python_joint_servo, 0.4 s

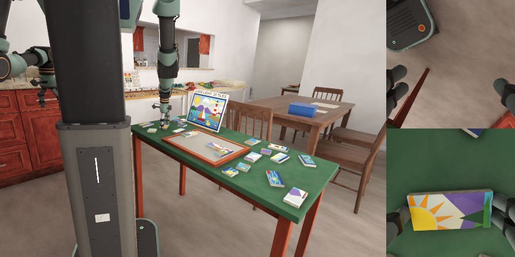R joints 18 4 52 4 -70 17, 484 -277 16, 0 0 -100, 94 -33 0, 95, tips 0 -56 146, 12 56 146, -12 56 147. L joints -23 14 126 13 -102 -110, 291 276 185, 0 0 -100, 47 88 0, 103, tips 0 61 145, 12 -59 147, -12 -59 147. Torso joints 873. Base. Camera -786 -153 422, 92 -23 -32, -23 -97 5
right.servo_j([0.311, 0.073, 0.911, 0.073, -1.222, 0.289])
right.gripper.move(0.095)
right.move_thumb(0.000, -0.056, 0.146)
right.move_index(0.012, 0.056, 0.146)
right.move_middle(-0.012, 0.056, 0.147)
left.servo_j([-0.400, 0.242, 2.191, 0.227, -1.773, -1.912])
left.gripper.move(0.103)
left.move_thumb(0.000, 0.061, 0.145)
left.move_index(0.012, -0.059, 0.147)
left.move_middle(-0.012, -0.059, 0.147)
torso.move(0.873)
base.move(0.000, 0.000, 0.000)

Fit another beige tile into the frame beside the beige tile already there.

right.servo_j([0.311, 0.073, 0.907, 0.073, -1.217, 0.288])
right.gripper.move(0.078)
right.move_thumb(0.000, -0.048, 0.147)
right.move_index(0.012, 0.046, 0.147)
right.move_middle(-0.012, 0.048, 0.148)
left.servo_j([-0.400, 0.241, 2.191, 0.227, -1.774, -1.913])
left.gripper.move(0.104)
left.move_index(0.012, -0.060, 0.147)
left.move_middle(-0.012, -0.060, 0.147)
